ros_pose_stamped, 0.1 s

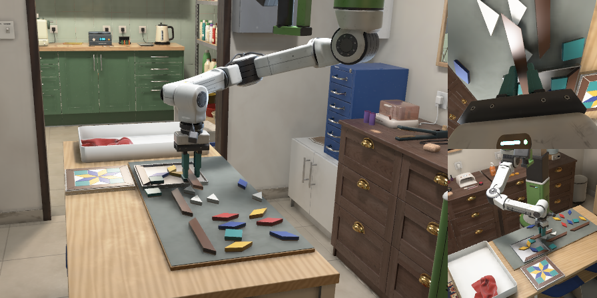R 601 397 67, 0 1 -100, 50 87 0, 23. Base. Camera -450 1380 565, 66 -70 -28, -72 -69 2
pose: {position: {x: 0.6012, y: 0.3966, z: 0.0666}, orientation: {x: -0.259, y: -0.966, z: -0.003, w: 0.000}}
gripper: {position: 0.0231}
base: {forward: 0.0000, left: 0.0000, turn_left: 0.000}

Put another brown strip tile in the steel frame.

pose: {position: {x: 0.6368, y: 0.3575, z: 0.0668}, orientation: {x: -0.259, y: -0.966, z: 0.000, w: -0.001}}
gripper: {position: 0.0191}
